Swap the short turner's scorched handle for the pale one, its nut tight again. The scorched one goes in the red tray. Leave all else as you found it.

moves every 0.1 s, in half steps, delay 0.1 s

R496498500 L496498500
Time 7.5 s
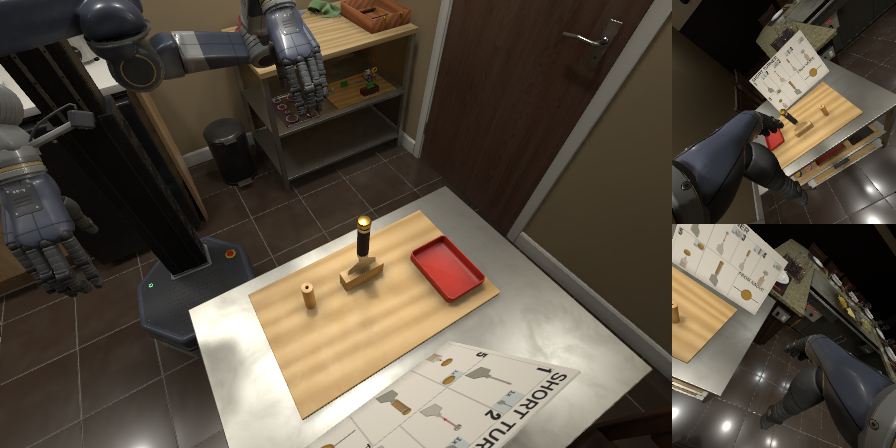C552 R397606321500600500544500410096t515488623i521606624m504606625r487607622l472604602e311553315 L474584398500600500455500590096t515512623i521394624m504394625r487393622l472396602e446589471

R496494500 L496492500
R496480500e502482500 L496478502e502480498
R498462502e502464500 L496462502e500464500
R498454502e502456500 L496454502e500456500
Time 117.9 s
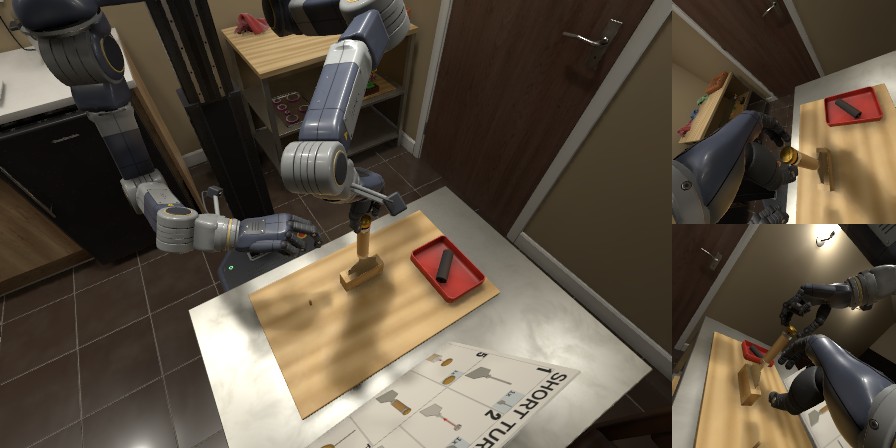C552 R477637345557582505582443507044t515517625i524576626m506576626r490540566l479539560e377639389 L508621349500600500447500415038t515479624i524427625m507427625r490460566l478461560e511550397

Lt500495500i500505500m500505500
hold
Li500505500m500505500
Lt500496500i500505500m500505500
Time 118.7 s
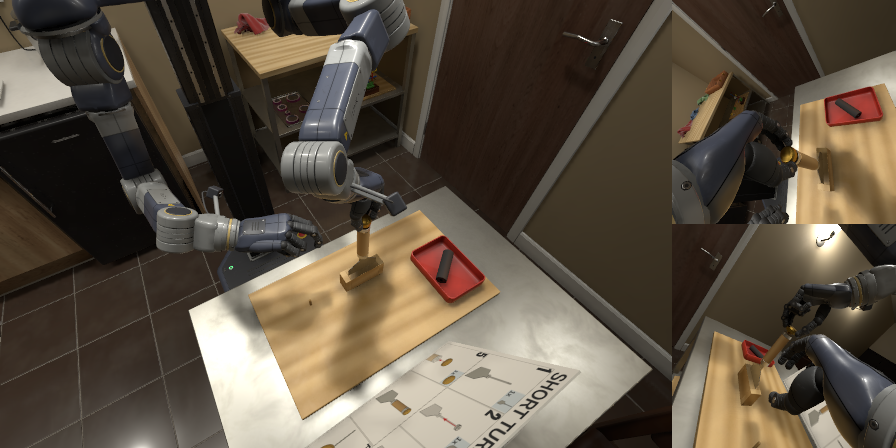C552 R477637345557582505582443507044t515517625i524576626m506576626r490540566l479539560e377639389 L508621349500600500447500415023t515474625i524437626m507435626r490460566l478461560e511550397

Lt501489498i499503499m499505498r500500498l501500498
Lt502482495i499506498m499508497r500500497
L498498502500512500500t502482494i499508497m500509496l501500497
L498498502500534498500t501482494i498510497m500510496r500500497
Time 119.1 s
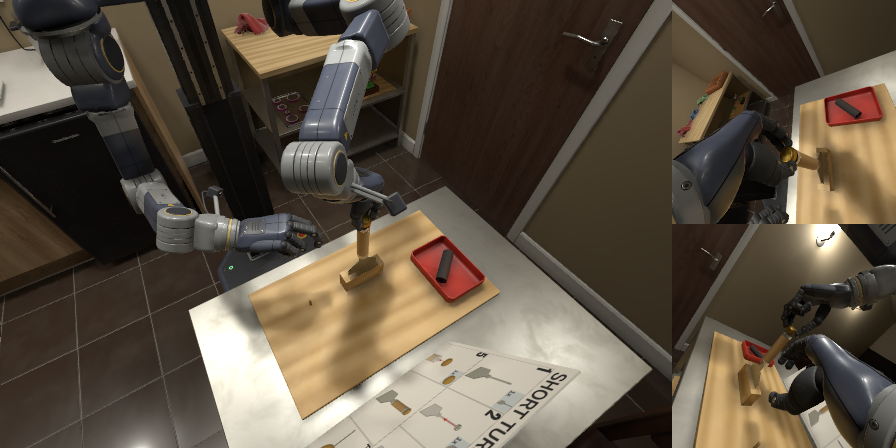C552 R477637345557582505582443507044t515517625i524576626m506576626r490540566l479539560e377639389 L508621349500600500444500417020t516472624i524437626m506436625r490460563l479461557e512550397

L500498502498560498500t500483495i498510497r500500497l500500498e508468515
L500498502500586500500r500500497l500500498
L498498504500602500500m500509497r500500497l500500498
L498498502500608500500e533456549
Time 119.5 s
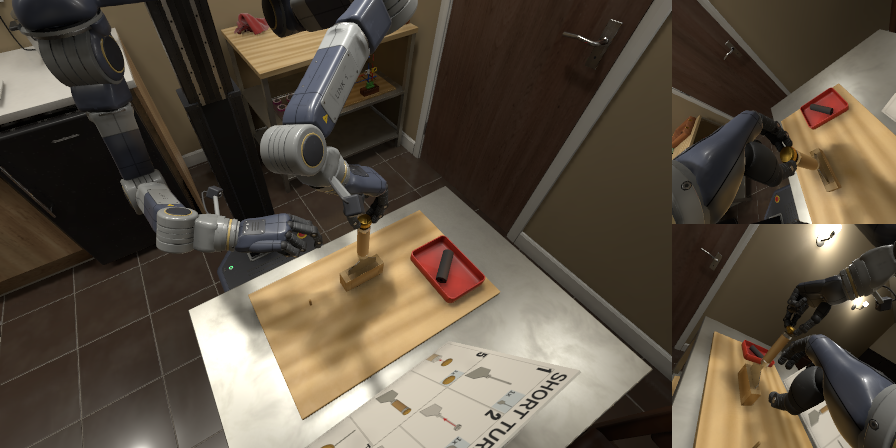C552 R477637345557582505582443507044t515517625i524576626m506576626r490540566l479539560e377639389 L508621349500600500407500463020t516472624i524438625m506437625r490460560l479460555e516542403

L500498502500608500500r500499497l500499498e547474559
L500498502500606500500
L498498502500606500500e567508581
L498498504500608500500r499499499l500499498e572528593
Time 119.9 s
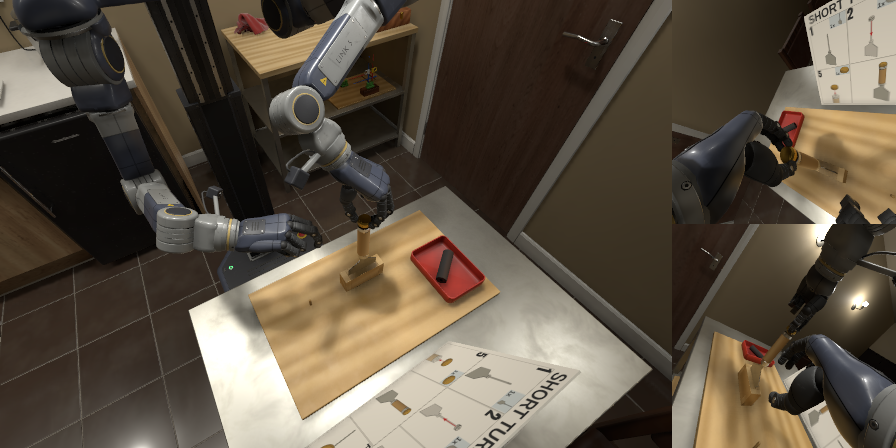C552 R477637345557582505582443507044t515517625i524576626m506576626r490540566l479539560e377639389 L508621349501600500409500542020t515472624i524438625m506437625r490459557l479459553e527539418

L498498504500606502500e569540599
L500500502500600502500e561556598
L500500500498594502500t499482495i499509497r500499499
L500498500498580502500
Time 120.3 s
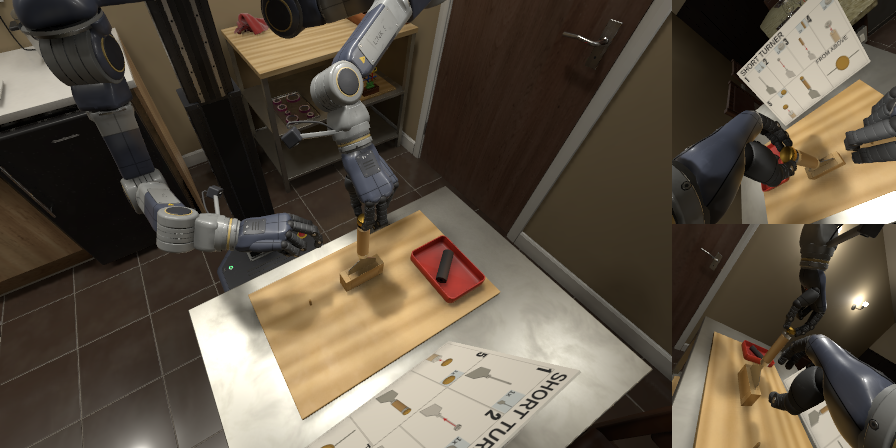C552 R477637345557582505582443507044t515517625i524576626m506576626r490540566l479539560e377639389 L507621349500600501464500593020t515472624i524438625m506437625r490458557l478459551e540548438

L500498502500570500500
L500498500500566500500
L500498500498566502500
L502498500500566502500e509546513
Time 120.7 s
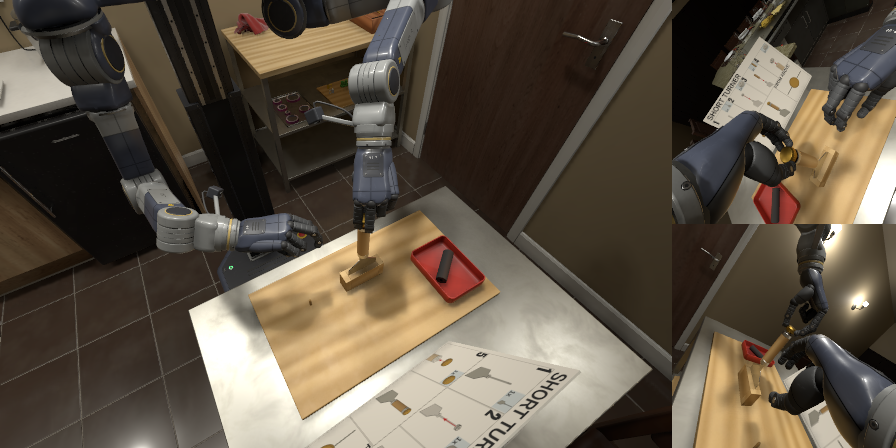C552 R477637345557582505582443507044t515517625i524576626m506576626r490540566l479539560e377639389 L507621349501600500516500599020t514472624i524438625m506437626r490458556l478459551e543554446

L500498500500568502500
L498498500500576500500e502568480
L498500500500584500500
L498500502500590500500e486546441
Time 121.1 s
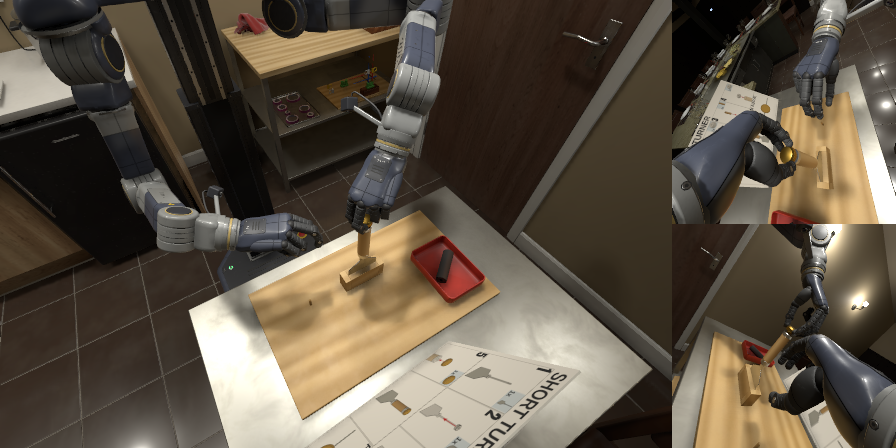C552 R477637345557582505582443507044t515517625i524576626m506576626r490540566l479539560e377638389 L508621349500600500566500575020t514472624i524438625m506436626r490458556l478459551e543567443

Re502502496 L496500502500600500500
L498498500500606498500e465512403
Re501504494 L498498500500608498500t502482495r500499500
L498498500500598498500e449488399
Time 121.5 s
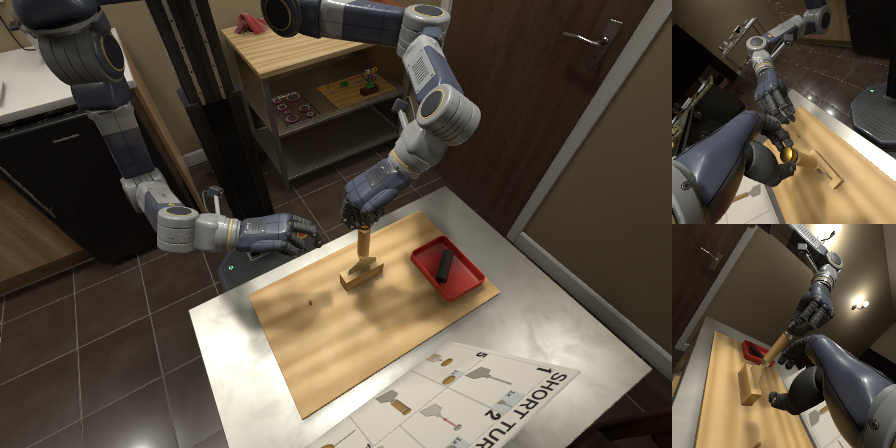C552 R477637345557582505582443507044t515517625i524576626m506576626r490540566l479539560e377638389 L508621349500600499600500508020t514472624i524438625m506436626r490458556l478459551e536571424

Re501504494 L496498502502578498500
L498498502502550498500
L498496502500522498500
L500498504500506498500
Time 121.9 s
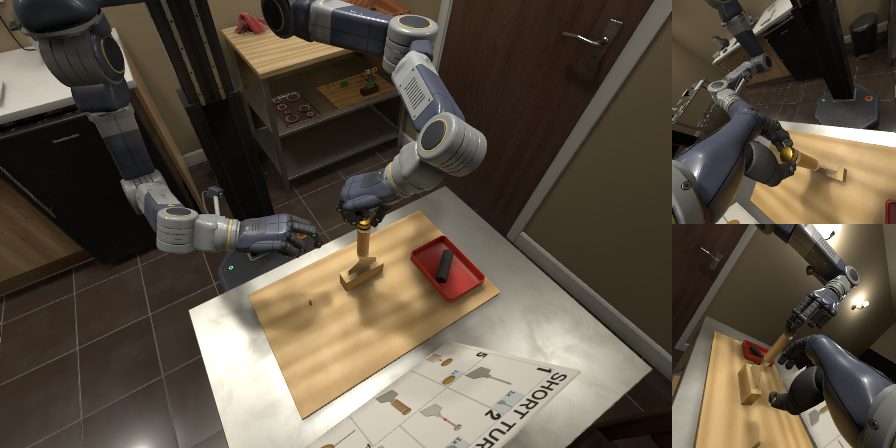C552 R477637345557582505582443507044t515517625i524576626m506576626r490540566l479539560e377639389 L507621349499600500595500468020t515472624i524438625m506437626r490457556l478459551e529570413

L500498504
hold
hold
Lt501490498i499504499m500505499
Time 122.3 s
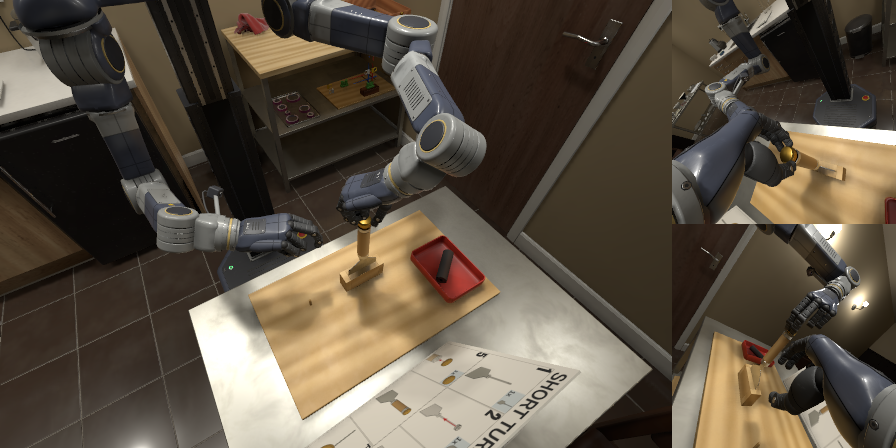C552 R477637345557582505582443507044t515517625i524576626m506576626r490540566l479539560e377639389 L508621349500600500595500468020t515472624i524438625m506437626r490457556l478459551e529570413

L498498502500498500500t500499500i500501500m500501500
L498498502500496500500t500501500i500499500m500499500
L498498502500492498500t500502500i500497500m500497500e502496502
L498498502500476498500t500503500i500496500m500496500e515494523
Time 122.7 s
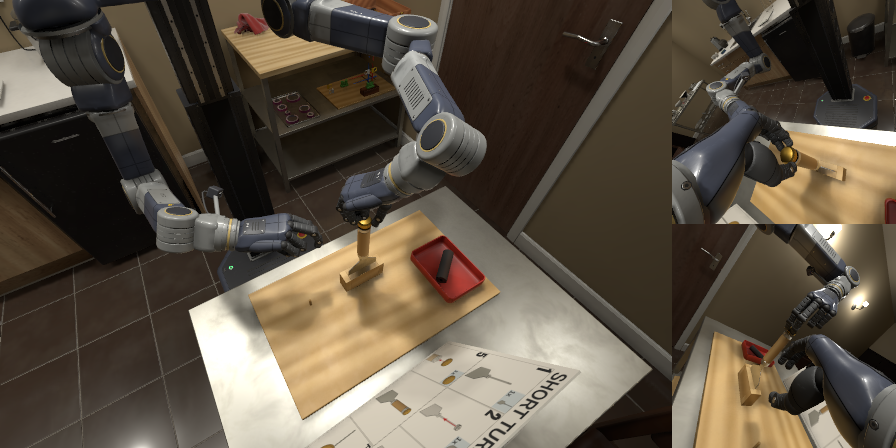C552 R477637345557582505582443507044t515517625i524576626m506576626r490540566l479539560e377638389 L508621349500600500596500471024t514475625i525436625m506435626r490457556l478459551e530569413

L498498502500454500500t500506500i500492500m500492500r500501502l500501501
L500500504500426500500i500492500r500503503l500501503
L500498502498404500500t500503500i499495500m500496499r500503504e546508594
L500498504498394500500i499498500r500501506l501501505
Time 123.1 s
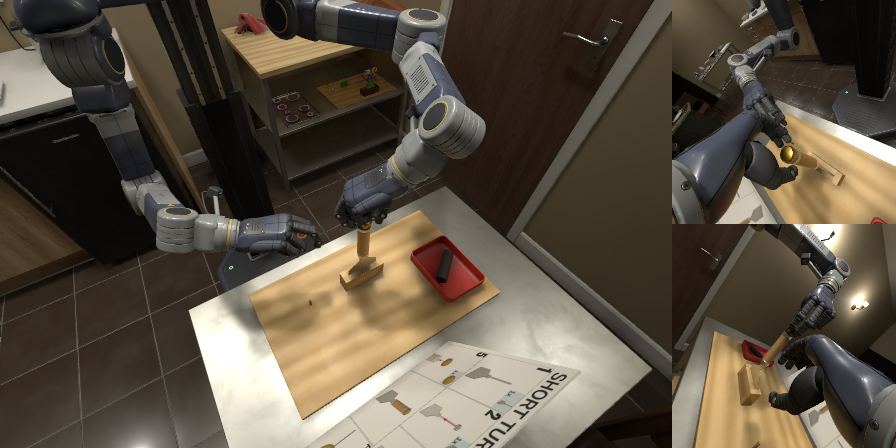C552 R477637345557582505582443507044t515517625i524576626m506576626r490540566l479539560e377639389 L508621349501600500597499523037t514480625i524428625m506427626r490460559l478460553e538570428

L498498504498394502500e532488593
L496500500498402502500t501499500r500501503l500500503e522464576
L496498500498410500500r500500502l500500502e512436553
L496498500498418500500r500500502l500500502
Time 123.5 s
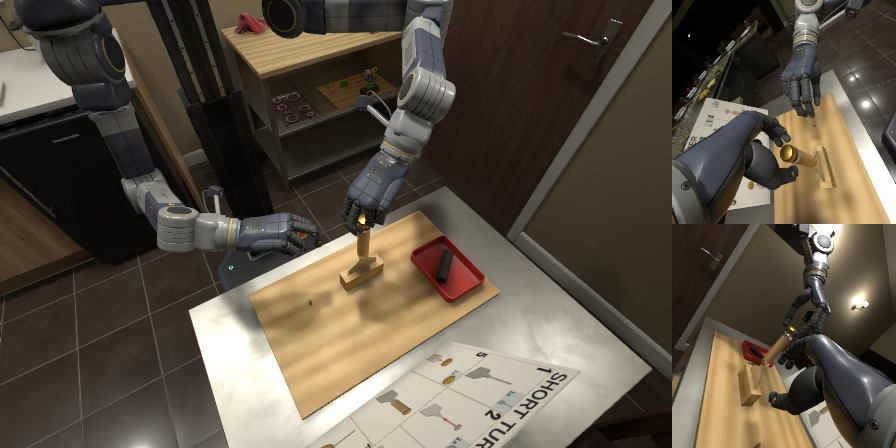C552 R477637345557582505582443507044t515517625i524576626m506576626r490540566l479539560e377639389 L508621349500600500556499583037t515479625i524428625m506427625r490460564l478460558e543562444

L496498500498428500500e493418511
L496500502500436500500e489434495
L496500502500440500500e493470491
L498500500500436500500e494490481
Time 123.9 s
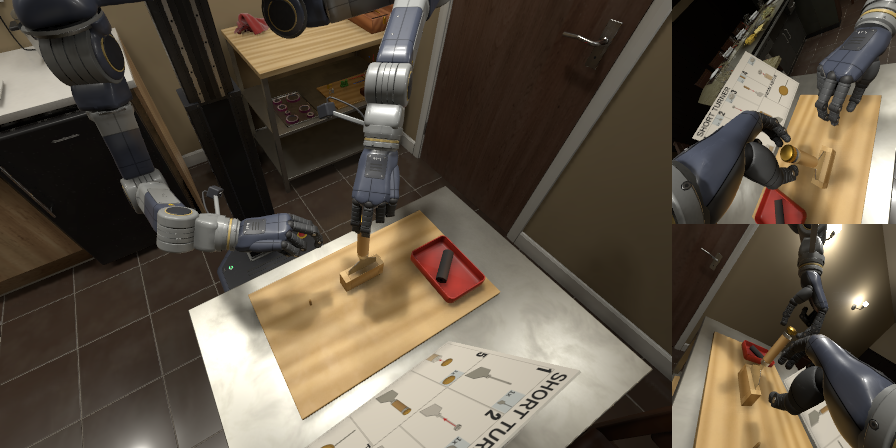C552 R477637345557582505582443507044t515517625i524576626m506576626r490540566l479539560e377638389 L508621350501600500510500600037t515479625i524428625m506427625r490460566l478460559e542549445

L498498500500430500500
L498496500498428500500
L498496500498420500500
L498498500500408500500e473494422
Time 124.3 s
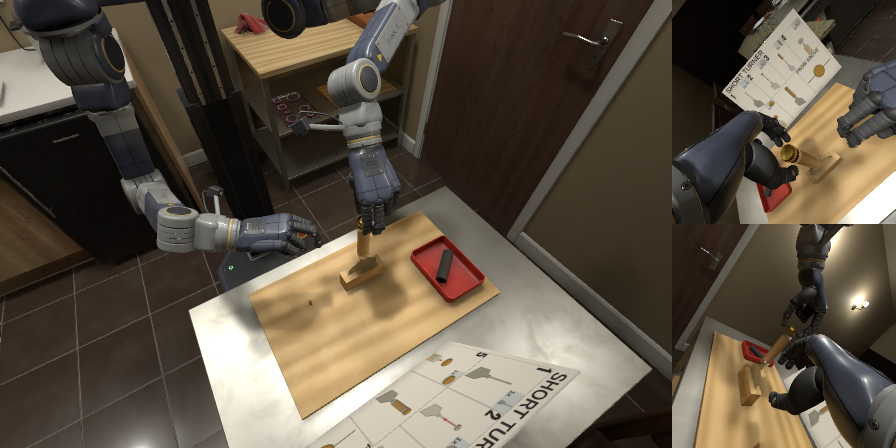C552 R477637345557582505582443507044t515517625i524576626m506576626r490540566l479539560e377639389 L508621350500600500456500590037t515479625i524428625m506427625r490460566l478460559e539547437

L498500500500400500500
L498500500500394500500e455508402
L496500500502392500500
L498498502502392500500e446520411
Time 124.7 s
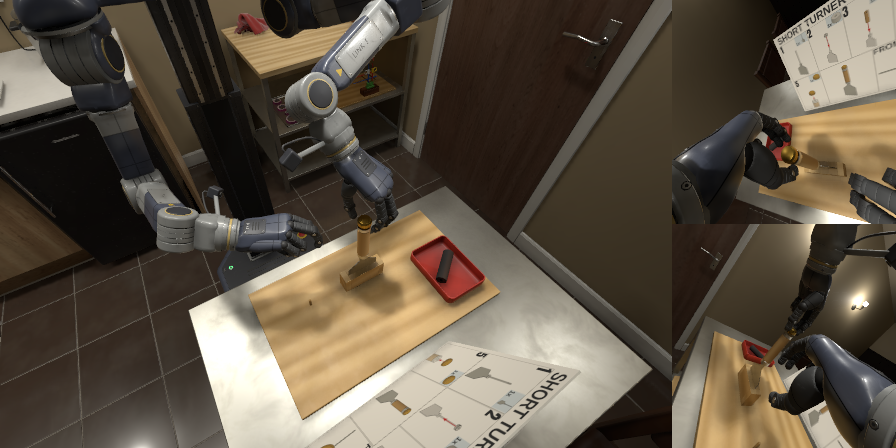C552 R477637345557582505582443507044t515517625i524576626m506576626r490540566l479539560e377639389 L508621349500600499406500534037t515479625i524428625m506427625r490460566l478460559e530549417

L496500504502392500500e443518422
L496502504502392500500e436494430
L496502504502392502500e431480437
L498496502500392502500e440488450
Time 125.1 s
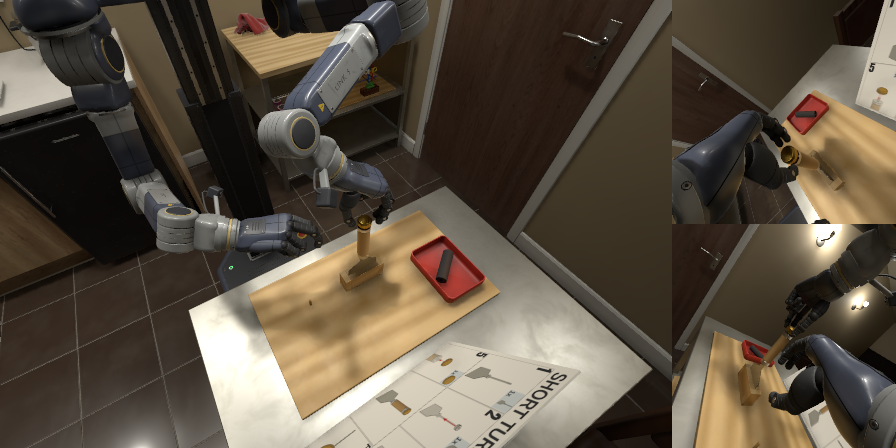C552 R477637345557582505582443507044t515517625i524576626m506576626r490540566l479539560e377638389 L508621349500600500411500455037t515479625i524428625m506427625r490460566l478460559e517548403

L498498502500408500500e454502463
L498498502500432500500e469506475
L500498502500460500500
hold
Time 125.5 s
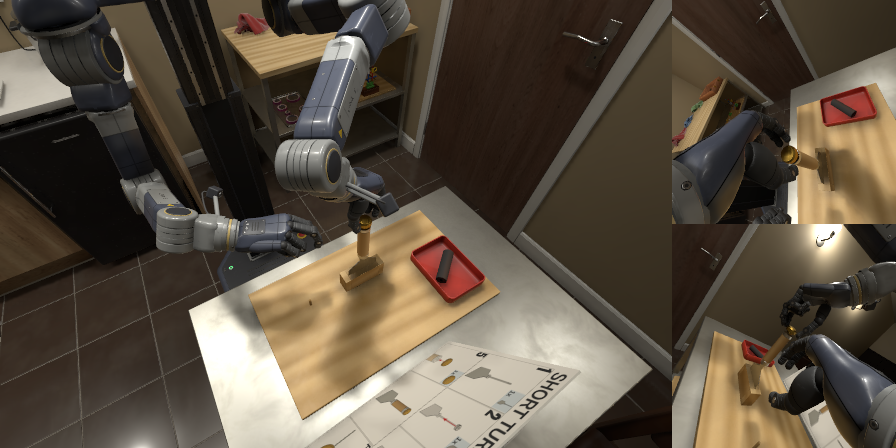C552 R477637345557582505582443507044t515517625i524576626m506576626r490540566l479539560e377638389 L508621349501600500447500415037t515479625i524428625m506427625r490460566l478460559e511548397

hold
Lt500497500i500502500m500501500
L498500502t500494500i500505500m500505500
Li500505500
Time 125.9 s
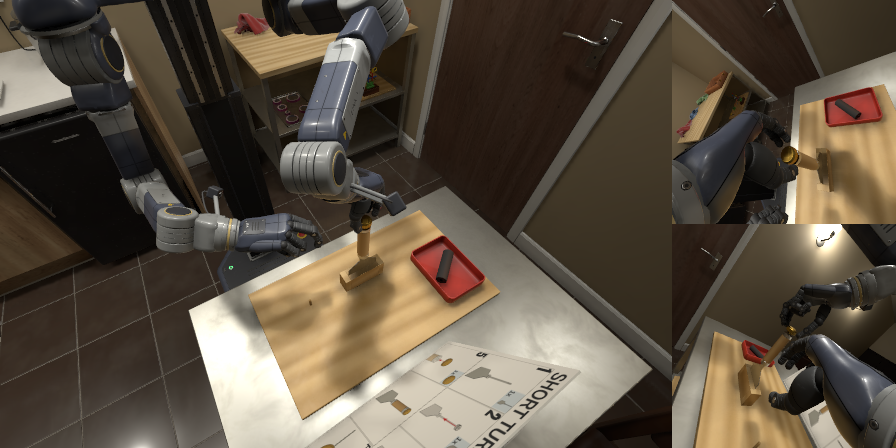C552 R477637345557582505582443507044t515517625i524576626m506576626r490540566l479539560e377638389 L508621349501600500447500415032t515476625i524430625m506429625r490460566l478460559e511549397

Lt500494500i500505500m500505500
Lt500495500i500505500m500505500
Lt500500499i500505500m500505500
Li500501500m500505500
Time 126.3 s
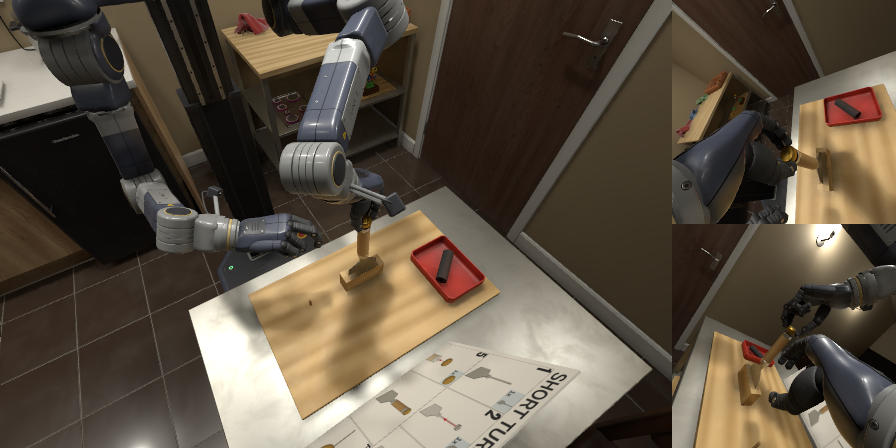C552 R477637345557582505582443507044t515517625i524576626m506576626r490540566l479539560e377638389 L508621349501600500447500415024t515473625i524435626m506435625r490460566l478460559e511549397

Lt500492498i499502499m500501499
Lt501484496i499504498m500502498r500499498l501500498
Lt502479495i499508498m499505497r500500497
Li499509498m499508497l501500497
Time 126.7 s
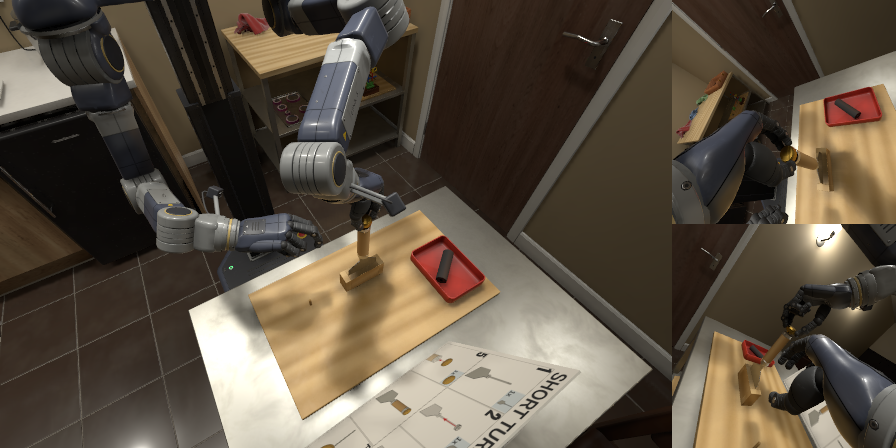C552 R477637345557582505582443507044t515517625i524576626m506576626r490540566l479539560e377638389 L508621349500600500447500415021t515471624i524435625m506434625r490459564l479460558e511549397

L498498504500516500500t502483495r500500497
L500498504500538500500r500500497l500500498
L500498502500566500500r500500497l500500498e510470517
L500498502500592500500
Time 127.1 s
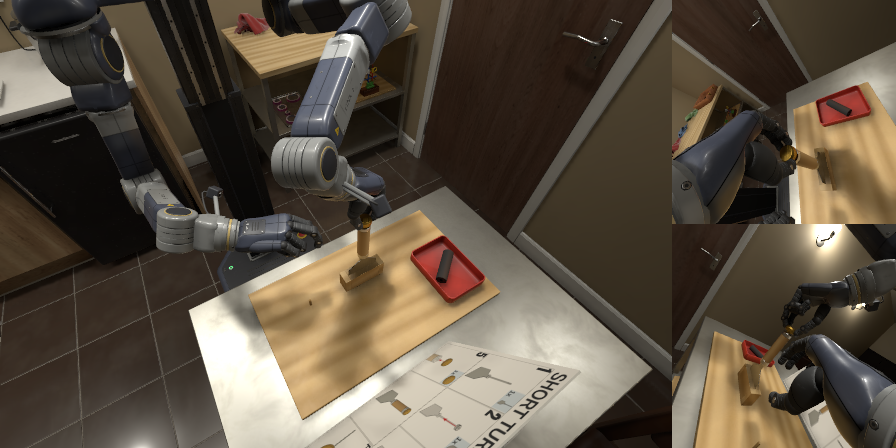C552 R477637345557582505582443507044t515517625i524576626m506576626r490540566l479539560e377638389 L508621349500600500425500433020t516470624i524435626m506435625r490460561l479460555e512545399

L500498504500604500500t500484495i499509497r500499497l500499498e527454541
L500498504500606500500e540468550
L500498504500606500500e555488560
L500498502500608500500r500499498l500499498e568508573
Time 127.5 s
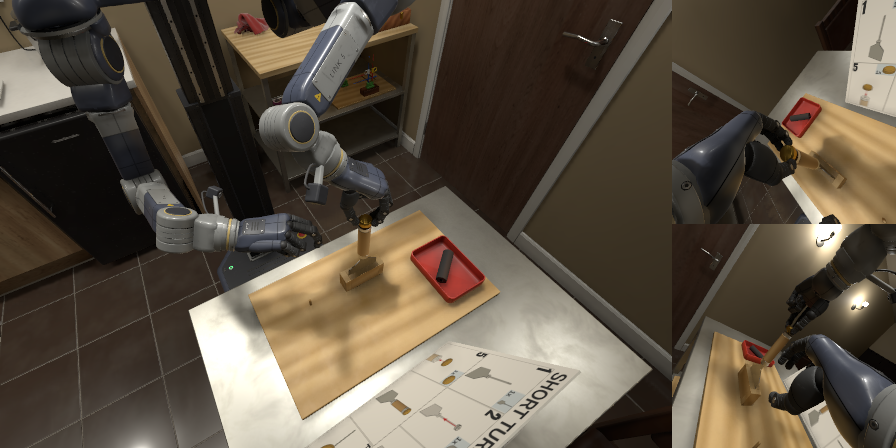C552 R477637345557582505582443507044t515517625i524576626m506576626r490540566l479539560e377639389 L508621349500600500400500507020t516470624i524435625m506435625r490459558l479459553e521538410

L500498502500608500500
L498498502500606500500e566520591
L498498502498606500500t499484495r499499499e567548599
L498498500498604502500
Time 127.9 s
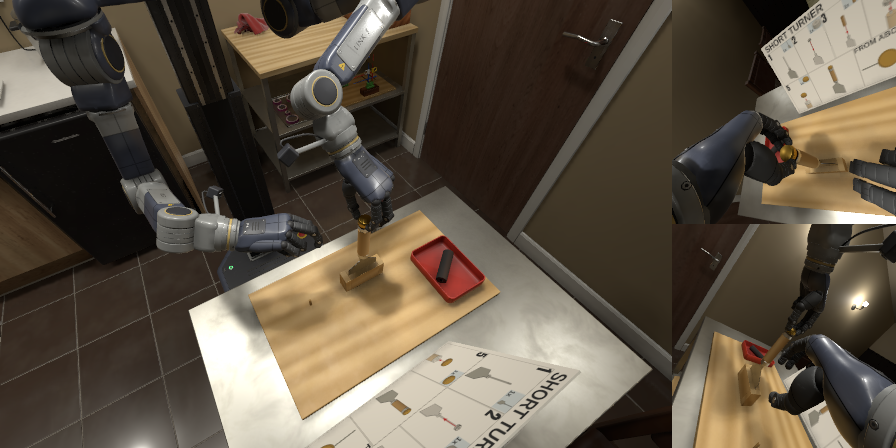C552 R477637345557582505582443507044t515517625i524576626m506576626r490540566l479539560e377639389 L507621349501600501437500578020t516470624i524435625m506435625r490458556l478458551e535543430

L500498502498594502500e539550582
L500498502498580500500e529548565
L502498500498570500500
L502498498500568502500
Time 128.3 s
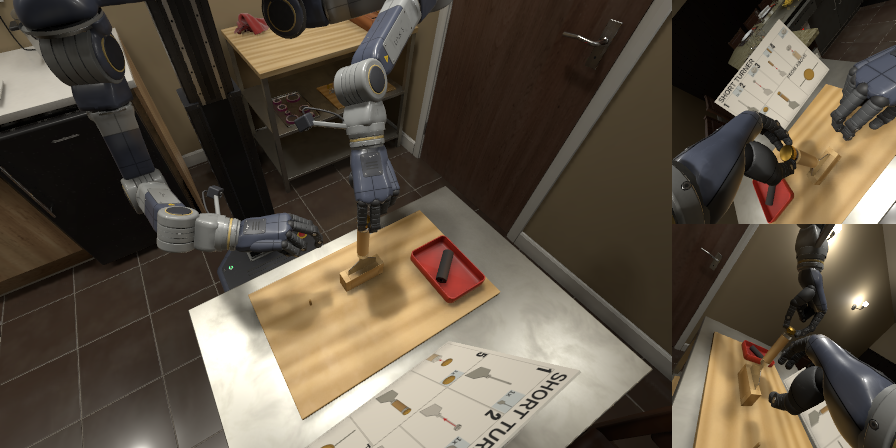C552 R477637345557582505582443507044t515517625i524576626m506576626r490540566l479539560e377638389 L508621350501600500495500600020t516470624i524436625m506435625r490458556l478458551e542552444

L500498498500568502500
L500498500498566500500e507554507
Re500500496 L498498502500570500500e503554492
L498498502500578500500
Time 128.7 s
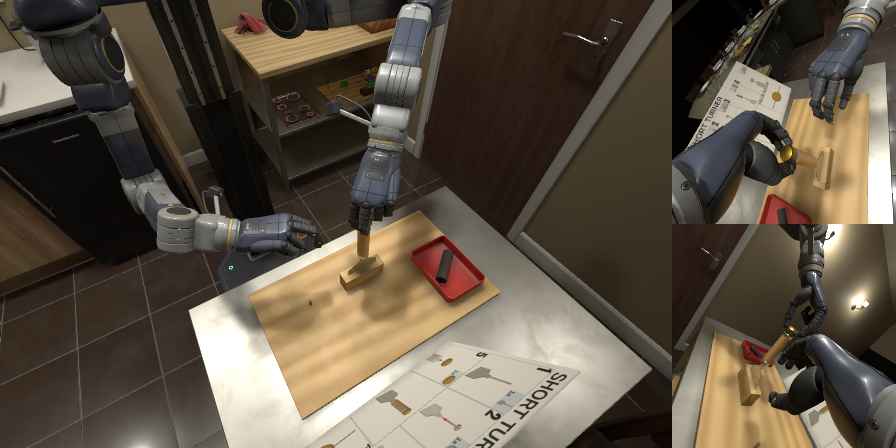C552 R477637345557582505582443507044t515517625i524576626m506576626r490540566l479539560e377639389 L508621349500600500545500589020t516470624i524436625m506435625r490458556l478458551e543562446

L498498500500586500500e491552457
L498498500500594500500
L496498500500604498500e472520412
L496498500500608498500
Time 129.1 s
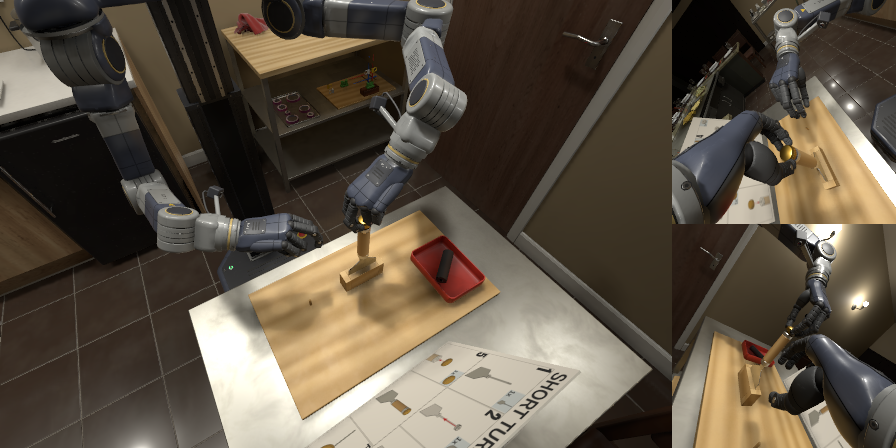C552 R477637345557582505582443507044t515517625i524576626m506576626r490540566l479539560e377639389 L508621349500600500592500539020t515470624i524436625m505435625r490458556l478458551e540571433

L498498500500608498500e450490391
L496498502500590500500
L496496502502568498500
L498496502502540498500t499485495i498509497m501508497r500499500
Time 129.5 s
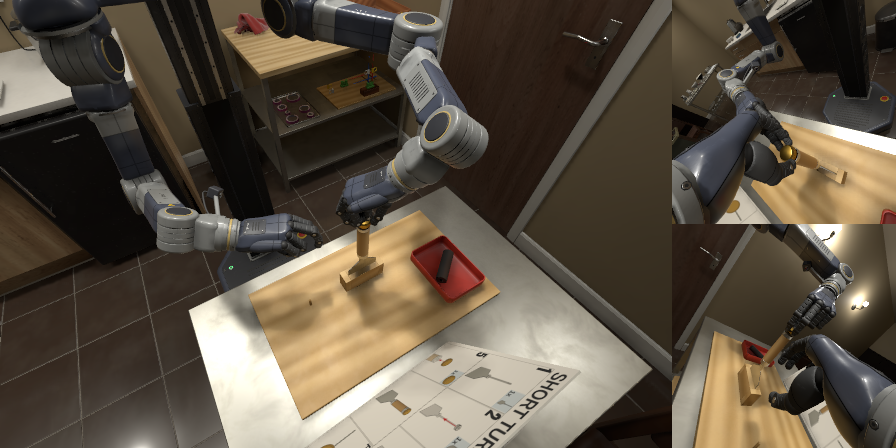C552 R477637345557582505582443507044t515517625i524576626m506576626r490540566l479539560e377639389 L508621349499600500597501474020t515470624i524436625m505435625r490458556l478458551e530570414

hold
L500498504
hold
hold
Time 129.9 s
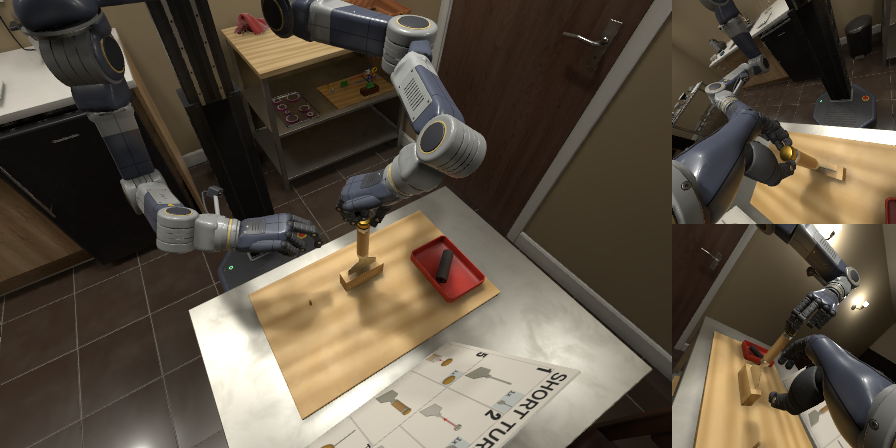C552 R477637345557582505582443507044t515517625i524576626m506576626r490540566l479539560e377639389 L508621349500600500595500468020t515471624i524436625m507435625r490457556l478458551e529570412

Lt500487497i499507498m500506498
L498498502500498498500t500495499i499503499m500502499
L498498502500496500500t500501500i500499500m500499500
L498496502500492500500t500502500i500498500m500498500
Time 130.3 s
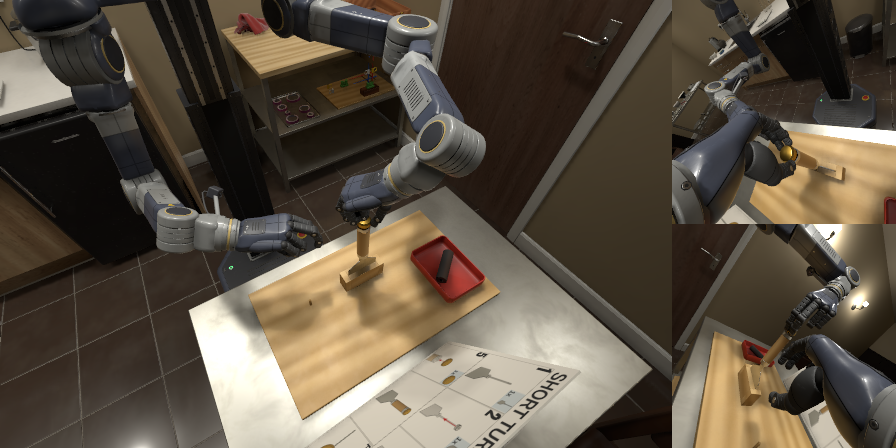C552 R477637345557582505582443507044t515517625i524576626m506576626r490540566l479539560e377639389 L508621349500600500595500469022t514472624i524435625m507434625r490457556l478458551e529570413

L498498502500474500500t500503500i500497500m500497500
L498498502498454500500t500503500i500496500m500496500e529502543
L498500502498426500500t500506500i500494500m500494500r500500503l500501503
L500498502500404500500t501505500m500496500r500500504
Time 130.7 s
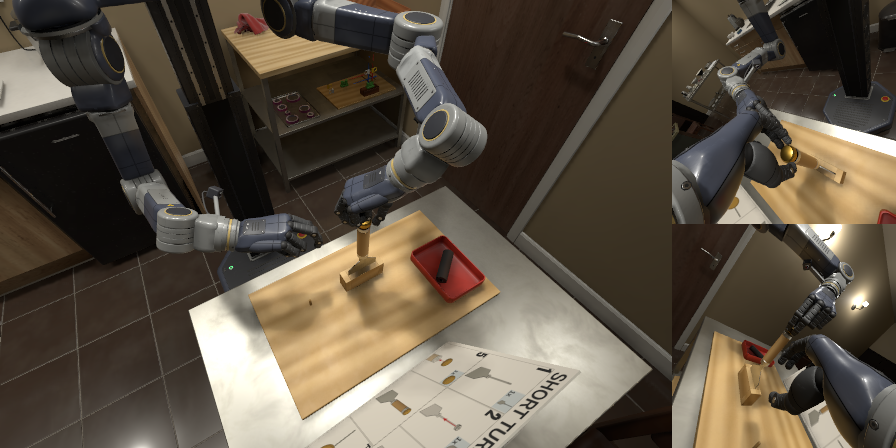C552 R477637345557582505582443507044t515517625i524576626m506576626r490540566l479539560e377639389 L508621349501600500600499503031t514476624i524431625m507429625r490457557l478459552e535571422

L500498504500394500500r500504505l501502506e541502598
L498498502498394500500r500502505
L496498502498402500500r500500503l500500503e522468576
L496498500498410500500r500499503l500500502e512432551
